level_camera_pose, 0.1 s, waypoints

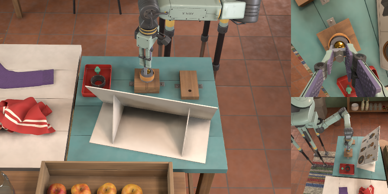R 23 1086 1087, 0 100 0, -43 0 -90, 22. Camera 1225, 1 77 64, 100 -1 0
R506772522500600500457500410022

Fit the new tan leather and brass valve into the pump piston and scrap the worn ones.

R506772522500600500460500408022
